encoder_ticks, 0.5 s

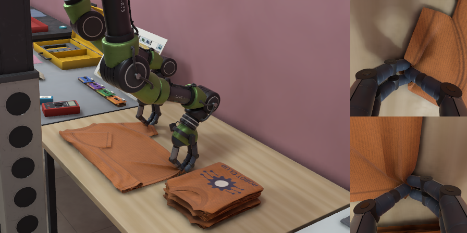R joints -6 2 69 4 -110 6, 377 -184 15, 1 0 -100, 100 1 1, 0, tips 0 -5 142, 12 6 144, -12 7 144. L joints -8 18 48 5 -104 7, 463 161 15, 3 0 -100, -100 -1 -3, 0, tips 0 3 141, 12 -6 144, -12 -2 143. Torso joints 798. Base. Camera -462 -1243 770, 55 74 -39, 81 -58 6
1981,2076,2828,2090,795,2113,0,0,-5,142,12,6,144,-12,7,144,1962,2255,2591,2106,865,2133,0,0,3,141,12,-6,144,-12,-2,143,798,0,0,2048

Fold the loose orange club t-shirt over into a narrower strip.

1981,2072,2832,2089,795,2112,0,0,17,128,12,-12,135,-12,-12,134,1962,2250,2594,2106,865,2133,0,0,-17,128,12,13,134,-12,12,135,797,0,0,2048
